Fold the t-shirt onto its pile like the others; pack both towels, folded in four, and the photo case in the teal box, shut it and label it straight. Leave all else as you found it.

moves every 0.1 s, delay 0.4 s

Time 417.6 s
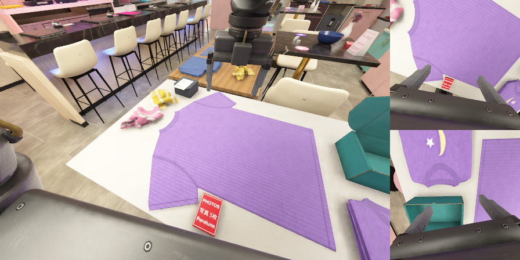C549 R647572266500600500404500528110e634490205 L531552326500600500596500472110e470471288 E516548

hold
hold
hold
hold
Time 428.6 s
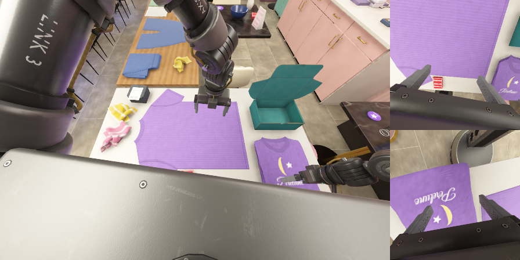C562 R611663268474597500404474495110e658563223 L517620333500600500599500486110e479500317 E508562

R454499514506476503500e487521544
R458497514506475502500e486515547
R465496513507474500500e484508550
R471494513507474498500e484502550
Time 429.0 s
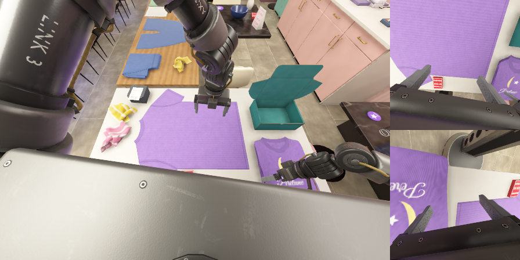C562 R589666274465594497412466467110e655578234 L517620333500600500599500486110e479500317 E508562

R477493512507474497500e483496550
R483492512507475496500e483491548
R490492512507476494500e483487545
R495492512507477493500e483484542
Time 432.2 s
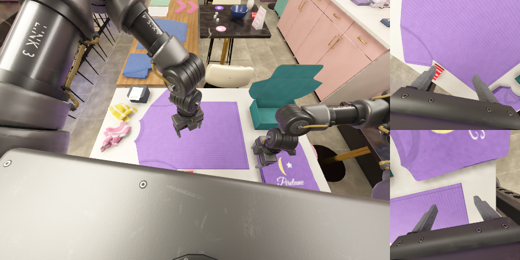C562 R574658294500600500500500400086e629565296 L492630315500600500587500550086e455515334 E508562

R499506500500500500497 L481516481500481500496
R499507499 L482517481500481500500e497527506
R499507499500500500496 L483517481500481500497e493533507
R499508500 L483518482500481500500
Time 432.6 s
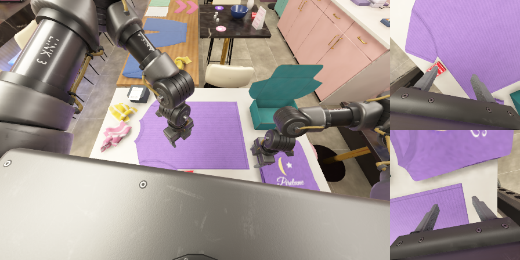C562 R573661294500600500500500400078e629567296 L484637308500600500571500571078e451524338 E508562

R499507501500500500496 L484518482500482500496
R500508500 L485518482500482501500e503532502
R500508499501500500496 L486519481500481501496e500537501
R500509499 L486520481500481500500e500536500
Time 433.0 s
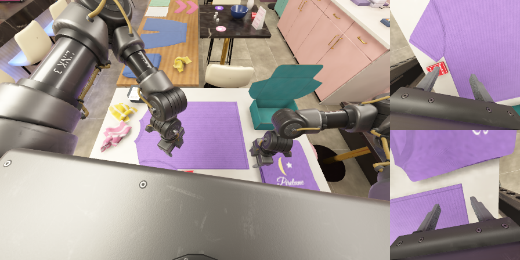C562 R573664294500600500500500400071e629569295 L477644300500600500549500587071e449535340 E508562

R499510500500500500497 L485521481500481500497e498539498
R499511500 L485523482500481500500e493546496
R499510500500500500496 L487523482500481500496e492546495
R499512500 L488525482500481500500
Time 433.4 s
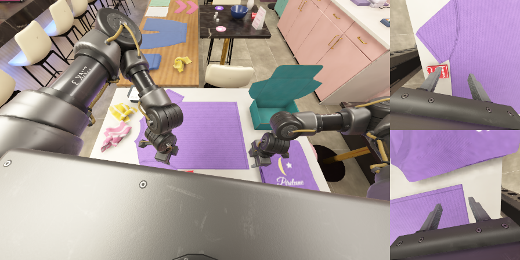C562 R573668294500600500500500400063e628573295 L471652293500600500525500597063e449549341 E508562

R499513500500500500497 L489525482500481500497
R499513500 L489526481500481500500
R499514500500500500496 L489527481500481500496e493538487
R499514500 L489528482501482500500e490539487
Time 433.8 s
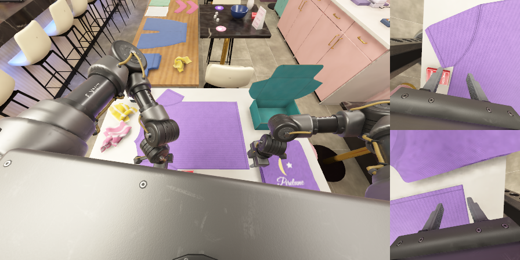C562 R573672294500600500500500400056e628575294 L465660285500600500498500600056e447565340 E508562

R499515500500500500497 L489529482500481500497e484537485
R499514500 L491529482500481500500e476540482
R499514499 L491527483500482500500e473538479
R499509500 L494518488500489500500e482525485
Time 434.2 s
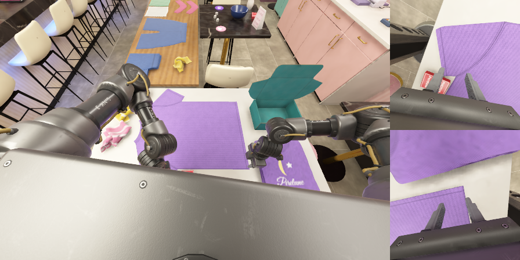C562 R572678294500600500500500400049e627579293 L461671278500600500472500596049e445580336 E508562

Le493509494
hold
L501499500500500500500
hold
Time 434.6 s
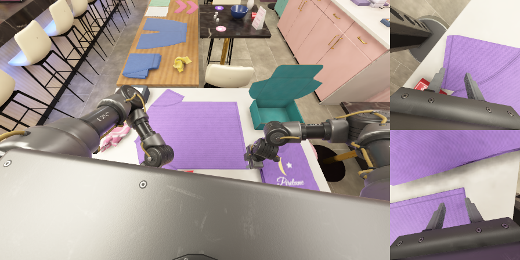C562 R572683294500600499500499400046e626583292 L457683271500600500449500586046e437596329 E508562

hold
L499500500
hold
hold
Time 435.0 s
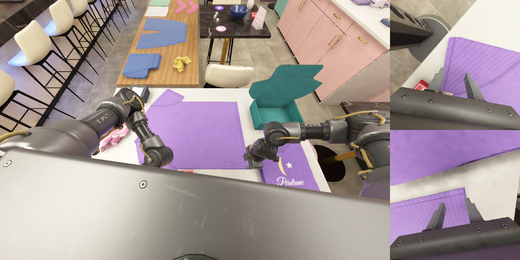C562 R572684294500600500500500400046e626583292 L457683271500600500448500585046e435599328 E508562

R500508500 L501508500e484509493
R500516500 L501516500e471517487
R500518499 L499518500e468518484
R500514499 L499515500e475514487
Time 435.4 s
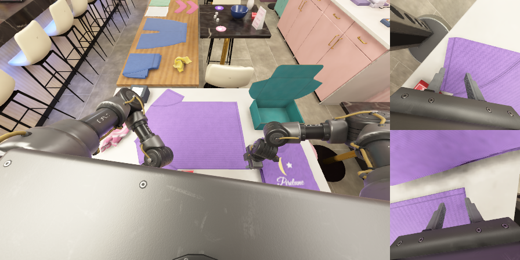C562 R572683294500600500500500400046e626583292 L457683271500600500448500585046e435599328 E508562

R500510500 L500510500e481510489
R500508500 L501507500e485508491
R500506500 L500505500
R500504500 L500504500
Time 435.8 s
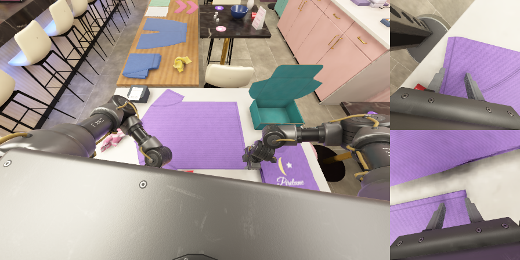C562 R572689294500600499500499400046e625586291 L457689271500600500448500585046e427604324 E508562

hold
hold
hold
hold
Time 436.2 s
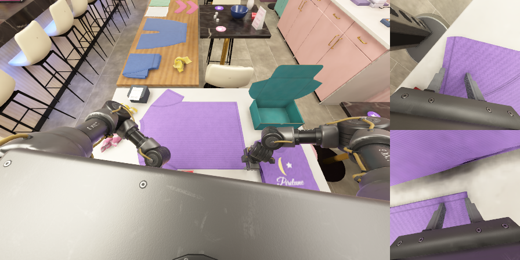C562 R572692294500600500500500400046e624588290 L457692271500600500448500585046e420607320 E508562

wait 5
R500502501500500500494 L499501501500500500490
R500502503500500500490 L498501502500500500490
R500502504499500500490 L497501504500500500490
R500502504499500500490 L497501504
R500502505 L498501504500500500490
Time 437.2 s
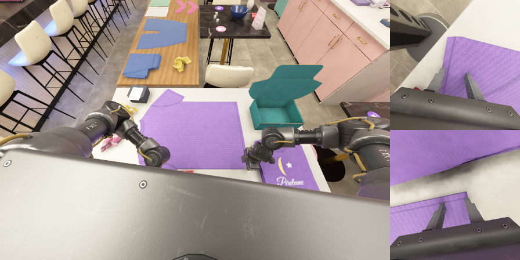C562 R572692294500600500500500400046e625589290 L457692271500600500448500585046e420607320 E508562

R500502504500500500490 L498501504500500500490
R500502504500500500490 L498501504500500500490
R500502503499500500495 L498501504500500500490
R500502505 L498501505501500500490
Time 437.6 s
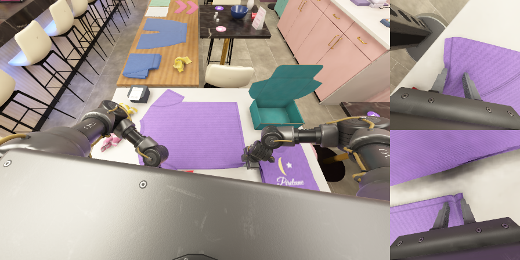C562 R572692296500600500500500400027e624588291 L456692272500600500448500585036e418606320 E508562

R500502505500500500494 L498501505501500500492
R500502506500500500494 L497501505500500501492
R500502505 L497501505
R500502504 L498501504500500500495
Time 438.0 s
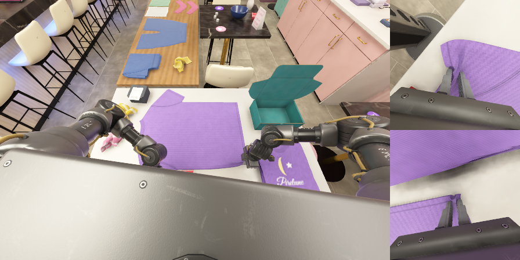C562 R572692297500600500500500400013e624588291 L455692273500600500448500585016e415605321 E508562

hold
hold
R501502501
hold
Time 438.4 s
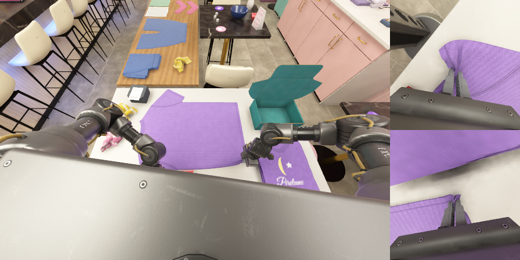C562 R572692299500600500500500400005e623588292 L454692275500600500448500585005e414604321 E508562

hold
R501497502499500500500 L499490504499503501500
R501491502498500500500 L499479508498506501500
R501488503497500500500 L499473511498507501500
R501489504497500500500 L499474511498507501500
R500490504497500499500 L499475512498508501500
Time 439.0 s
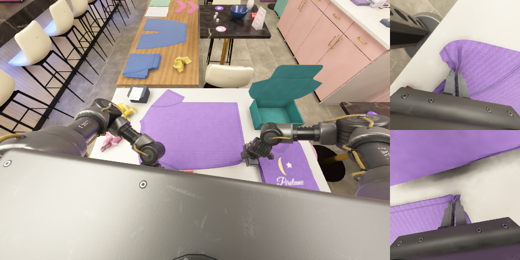C562 R572692299500600500500500400005e623588292 L454692275500600500448500585004e413604321 E508562

R500490505497500499500 L499476513497508500500
R500489506497500500500e498489508 L499476515497508500500
R500490506 L499477516498508500500
R500491506497500500500 L500478517498508500500
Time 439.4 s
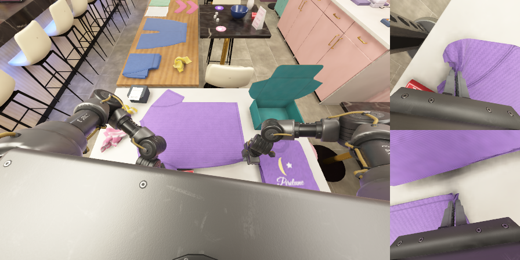C562 R572688300500600496500496400005e623585293 L454683279499600498455502590004e416597326 E508562

R501491505497500500500 L500478518497508500500
R501491507497500500500 L500479519497507500500
R500491507497500500500 L499480521498508500500
R500493507497500500500 L499482522498508500500e491472505
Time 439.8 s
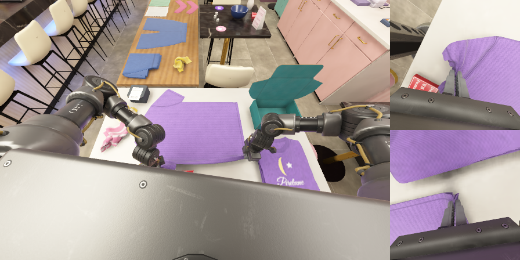C562 R572684303500600493500493400005e623581296 L454673285499600495466505594004e415586332 E508562

R500493508497500500500 L500483523497508500500
R501493508 L500484524497507500500
R501493508498500500500 L499485523498507500500
R500494508497500500500 L499486524498508500500
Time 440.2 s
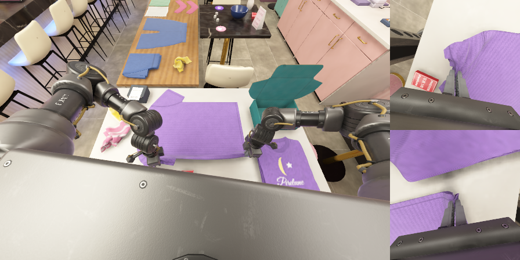C562 R573680305500599489500489401005e622578298 L453664292498600492476508597004e410575335 E508562

R500495509497500500500 L499487525498508499500
R500495509497500500500 L499489526497508499500
R500496509497500499500 L500491526497508500500
R500498509497500499500 L500498525498508500500
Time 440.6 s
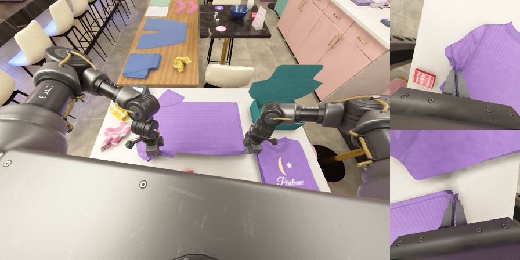C562 R573678308500599486500486401005e621576300 L453658302497599488486511598004e406565336 E508562

R500501508498500500500 L500503523498507500500
R500502506 L499504515499504499500
R500501502 L500502506500502499500
hold
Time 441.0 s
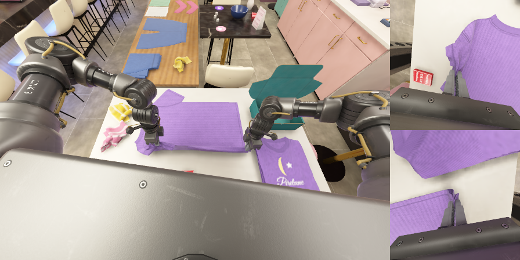C562 R573676312500598481500481402005e618574302 L453653312496599485497515599004e403559336 E508562

hold
hold
L500500500
R500500500499500500500
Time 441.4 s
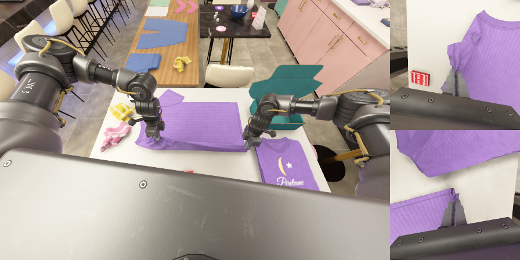C562 R573676314500598479500479402005e616574303 L453654318496599483504517599004e402559335 E508562

hold
hold
hold
hold
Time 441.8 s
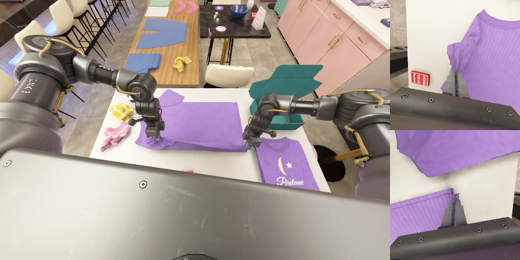C562 R573676314500598480500480402005e617574304 L453654318496599484504516599004e402559335 E508562

hold
hold
hold
hold
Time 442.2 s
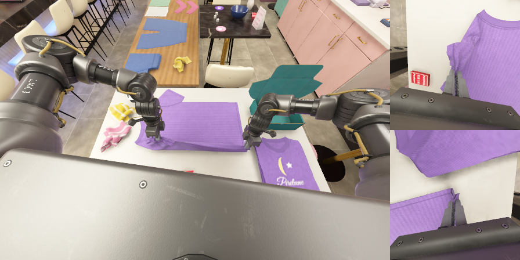C562 R573676314500598479500479402005e616574304 L453654318496599484504516599004e402559335 E508562

R501502503499500500500 L500504510499503500500
R501503507498500500500 L500508519498506500500
R500505509497500500500 L500512525497508499500
R499505509497500500500 L500513525497508499500e509502503
R500505508 L500514524498508499500
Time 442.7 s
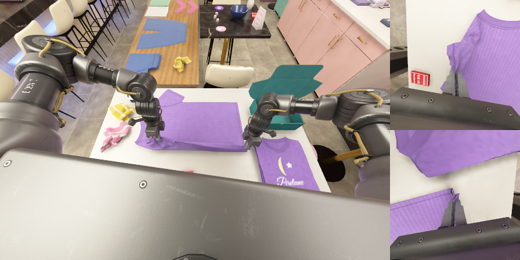C562 R573676314500598479500479402005e616574304 L453654319496599484504517599004e402559335 E508562

R500505508498500500500 L499515523498508499500
R500506507497500500500 L500516522498508499500
R500506507497500500500 L500517522498507499500
R500507507498500500500 L500519521498507499500
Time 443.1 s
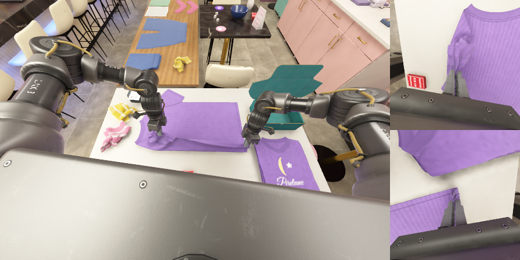C562 R573678317500597475500475403005e613575305 L453659328495598480514521597004e405560336 E508562

R499507507498500500500 L500520519498508499500
R500508506497500499500 L500520518498508499500
R500508506 L500521517498508499500
R500508505497500500500 L500522516498507498500
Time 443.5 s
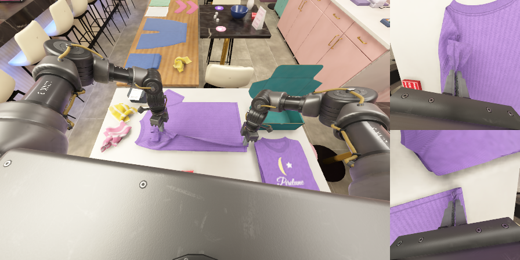C562 R573680321499596472500472404005e609577307 L453666337494597477524524594004e410563337 E508562

R499508505497500500500 L500522515498507498500
R500509504497500500500 L500523513497508499500
R500509504498500500500 L501523512497508499500
R501509503498500500500 L501524510498508498500
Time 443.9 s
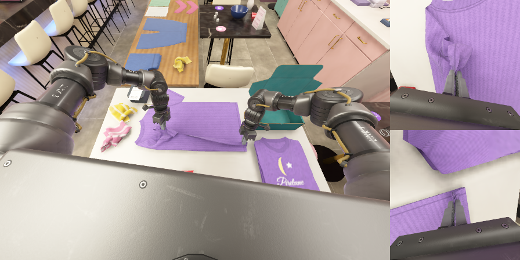C562 R573683323500595468499468405005e604579309 L453674344493596475535526590004e417567338 E508562

R500508502498500500500 L500522509498507498500
R500505501498500500500 L499514505
R499502501 L500505502500502500500
L500501500
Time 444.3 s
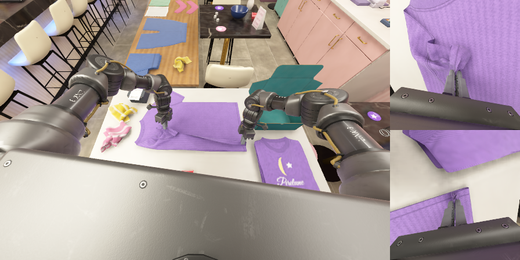C562 R573687325500594465499465406005e599582310 L454684350492595471544529585004e426574338 E508562

hold
hold
hold
hold
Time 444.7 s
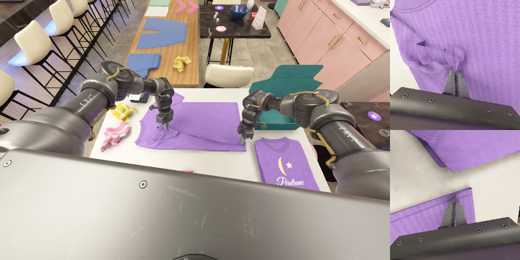C562 R573689325500593463500463407005e595584311 L454689351492595470549530582004e432579337 E508562

R500501501504500500511 L500500501503500499511
R500501502508500500524 L500501502507500498524
R501502503510500500500 L501501503508500498500
R500501504510500500525 L502500504508500498511
R500501504510500500500 L503500505508500498500
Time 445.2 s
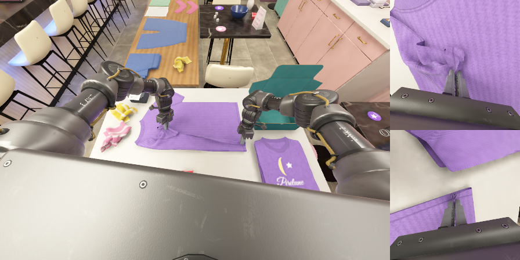C562 R573689326500593463500463407005e595584311 L454689352492595471549530582004e432579337 E508562

R500501505509500500500 L502501505507500498500
R500501506508500500500 L503501506506500498500
R499501508508500500503 L503500508506500498500
R500500510508500500500e506496499 L505500510506500498500
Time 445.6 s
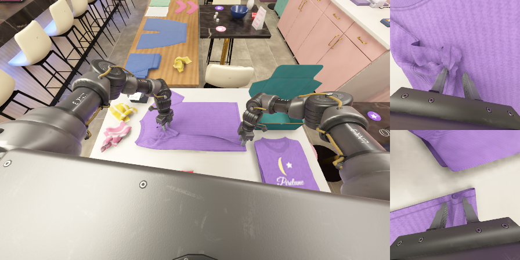C562 R573690327500597476500476403035e602583309 L454689353494598481550519585036e426577337 E508562

R500500514508500500500 L507500511506500498503
R500500517507500500500 L509501514506500498500
R500501518506500500500 L510501515505500499500
R500501518505500500500 L509501515504500499500
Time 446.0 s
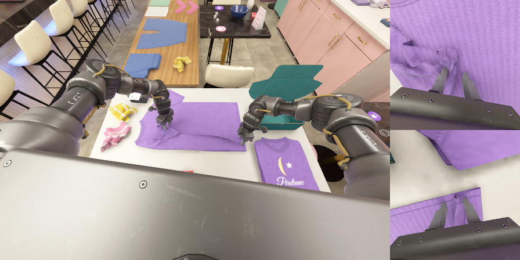C562 R573690330500599487499487401038e607582307 L455689356497599490550510586036e422577337 E508562

R500500518505500500503 L509500515504500499500
R499499517503499500500 L507499515503499499500
R499496516502496500506 L506496514501497500506
R499491515501491500500 L506491515500491500500
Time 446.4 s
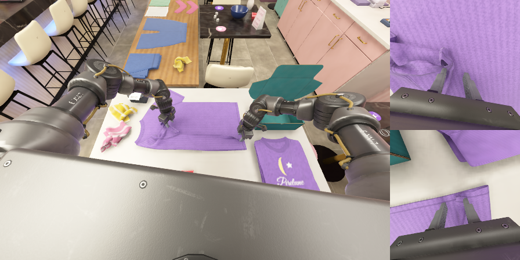C562 R573690336500600496499496400038e607581307 L459689361499600497550503586039e423577337 E508562

R498486515500486500500 L505486515500485500507
R497482513500482500500 L504482513500482500500
R497480510500482500500 L502480510500482500500
R495480508500483500500 L500480506500483500500
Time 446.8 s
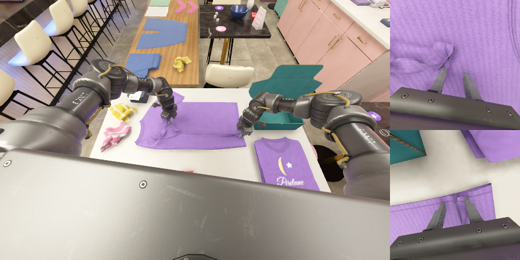C562 R573689343500600500503500400044e605581308 L462689367500600500548500588039e427577337 E508562

R494481506500483500500 L499481503500484500500
R492481504500484500500 L497481502500484500500
R491480504500484500500e495481507 L496480503500484500500
R489479503500484500500 L495480502500484500500
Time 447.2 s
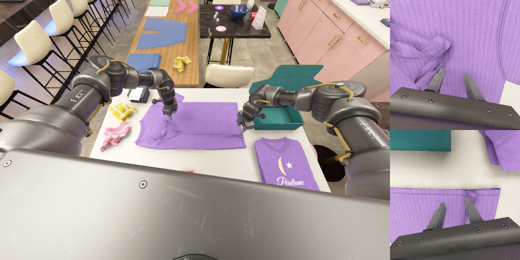C562 R572682348500600500526500404044e603575311 L463681372500600500525500597046e428574338 E508562

R489480502500485500500 L494481500500485500500
R493487500500491500500 L496487500500490500500
hold
hold
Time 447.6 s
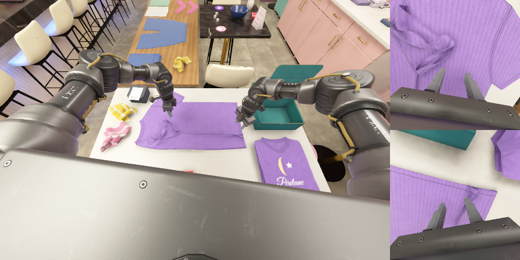C562 R568674350500600500548500412044e602569313 L462674373500600500503500600046e425571339 E508562

hold
hold
hold
R499499500
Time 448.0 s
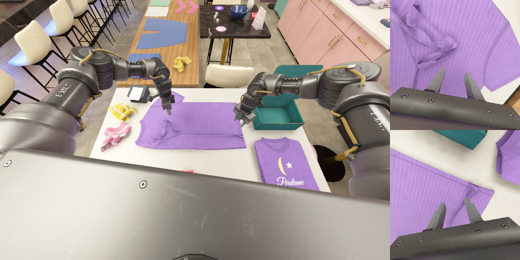C562 R566670350500600500557500418044e601564315 L461669373500600500491500600046e422568339 E508562

Re499500501 Le499500501
L500499500
Re502502500 Le497502501
Re503503500 Le496504501
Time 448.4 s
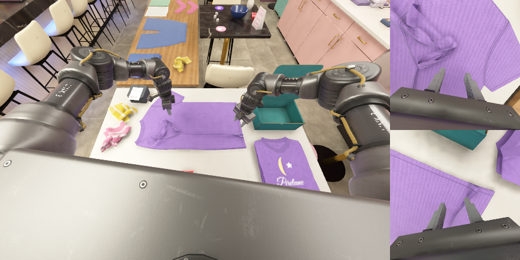C562 R566670350500600500557500418044e601564315 L461670373500600500491500600046e422568339 E508562

Re504505500 Le496505501
R500498500e504504500 Le496504501
Re504505500 Le496505501
Re504505500 Le495507501
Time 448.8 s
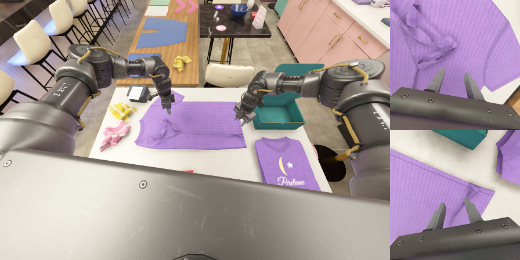C562 R566668350500600500557500418044e601562315 L461667373500600500491500600046e421566339 E508562

Re504506500 Le495507501
Re504507500 Le495508501
Re504507499 Le495507501
Re504508499 Le495509500
